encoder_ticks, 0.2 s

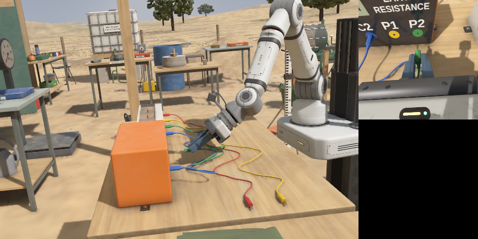R joints -37 36 103 -97 35 -53, 668 302 61, 82 -10 -57, -11 -99 1, 11. Torso joints 370. Camera 898 1251 431, -19 -94 -27, -97 22 -8
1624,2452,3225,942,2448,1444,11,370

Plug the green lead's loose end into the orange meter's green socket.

1625,2465,3214,935,2463,1463,0,370
